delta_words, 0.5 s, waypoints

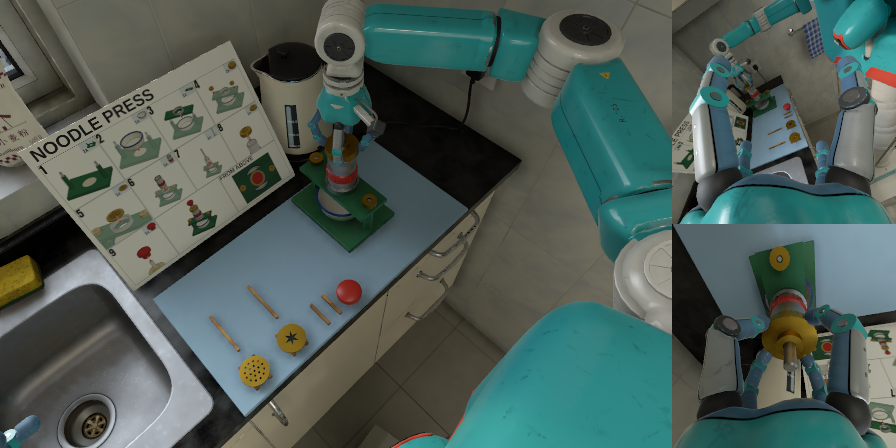R 6 572 548, 1 100 1, -98 1 22, 51, tips 0 -29 123, 37 0 123, 0 36 123, -28 0 122. L -253 430 22, 79 14 59, 60 -34 -73, 126, tips 0 73 123, 73 0 123, 0 -73 123, -73 0 123. Base. Camera 771, -1 83 55, 100 1 0

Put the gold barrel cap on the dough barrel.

R right 2 down 1 near 6 tipaway 1 cw 68 close 15t500521491i466503486m505466485r527503487 L right 0
